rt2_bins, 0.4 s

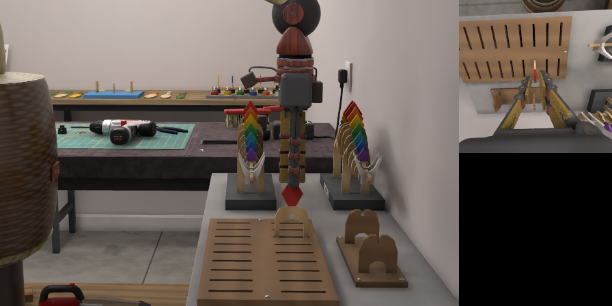R 658 -141 117, 0 0 -100, 3 100 0, 18. Camera 527 -1311 382, 2 98 -19, 100 -2 0

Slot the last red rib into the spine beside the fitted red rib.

0 127 128 124 128 128 128 220
